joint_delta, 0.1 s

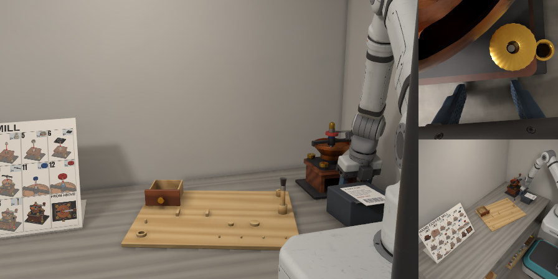R joints 24 49 107 26 11 -45, 584 -214 19, 26 -2 -97, -8 -100 0, 60. Torso joints 512. Base. Camera -391 449 488, 94 -23 -26, -25 -97 -3

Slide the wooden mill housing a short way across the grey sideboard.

R495510480476507529500 B500500500
